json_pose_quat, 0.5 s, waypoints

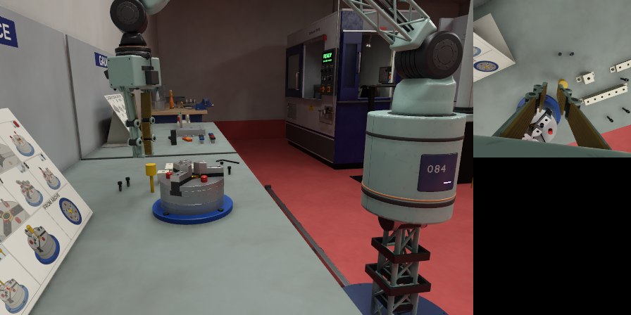R 79 -879 142, 1 2 -100, -87 48 1, 29. Camera 977 -755 307, -96 15 -22, 15 99 -1
{"arm": {"position": [0.079, -0.879, 0.142], "rotation": [0.008, -0.508, 0.861, 0.008], "gripper": 0.029}}

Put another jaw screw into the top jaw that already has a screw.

{"arm": {"position": [0.020, -0.969, 0.085], "rotation": [0.002, -0.697, 0.717, 0.001]}}
